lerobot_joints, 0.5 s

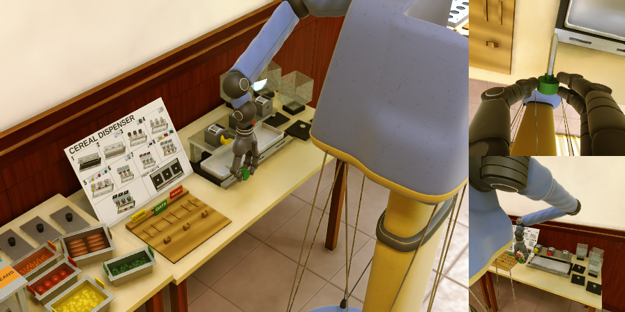R joints 71 19 -113 110 -68 -27 -97, 505 15 130, -1 1 -100, 10 -99 -1, 32, tips 0 -27 176, 15 27 178, -15 29 178. Torso joints 946. Base. Camera -559 1402 1522, 50 -62 -60, -78 -63 1
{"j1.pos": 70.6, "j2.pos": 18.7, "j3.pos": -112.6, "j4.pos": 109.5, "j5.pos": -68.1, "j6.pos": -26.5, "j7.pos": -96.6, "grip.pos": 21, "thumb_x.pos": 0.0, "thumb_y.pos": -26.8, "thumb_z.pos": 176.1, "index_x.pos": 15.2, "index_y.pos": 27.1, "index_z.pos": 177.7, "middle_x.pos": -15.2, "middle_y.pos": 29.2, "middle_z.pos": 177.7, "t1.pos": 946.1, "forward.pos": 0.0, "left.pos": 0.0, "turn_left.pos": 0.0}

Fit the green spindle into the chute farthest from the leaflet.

{"j1.pos": 73.6, "j2.pos": 32.2, "j3.pos": -113.2, "j4.pos": 116.5, "j5.pos": -66.6, "j6.pos": -25.6, "j7.pos": -102.1, "grip.pos": 11, "thumb_x.pos": 0.0, "thumb_y.pos": -8.3, "thumb_z.pos": 169.2, "index_x.pos": 15.2, "index_y.pos": 12.8, "index_z.pos": 173.4, "middle_x.pos": -15.2, "middle_y.pos": 13.5, "middle_z.pos": 172.9, "t1.pos": 946.1, "forward.pos": 0.0, "left.pos": 0.0, "turn_left.pos": 0.0}
